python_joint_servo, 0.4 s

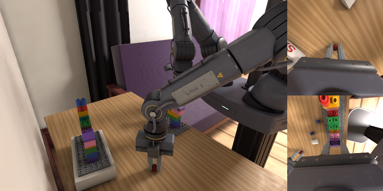R joints -18 47 21 106 -44 51 -41, 384 15 119, 0 -1 -100, -94 -34 0, 31. L joints 13 61 20 77 -49 54 -90, 565 191 18, 0 0 -100, -86 51 0, 14. Torso joints 488. Base. Camera 721 558 455, -29 -86 -42, -95 32 -1
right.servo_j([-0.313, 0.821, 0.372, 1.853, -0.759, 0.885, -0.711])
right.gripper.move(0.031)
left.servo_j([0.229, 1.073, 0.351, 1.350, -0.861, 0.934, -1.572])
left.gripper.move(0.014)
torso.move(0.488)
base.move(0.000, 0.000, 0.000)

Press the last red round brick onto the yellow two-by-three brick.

right.servo_j([-0.314, 0.817, 0.370, 1.861, -0.760, 0.880, -0.708])
right.gripper.move(0.046)
left.servo_j([0.229, 1.069, 0.352, 1.353, -0.860, 0.934, -1.571])
left.gripper.move(0.000)
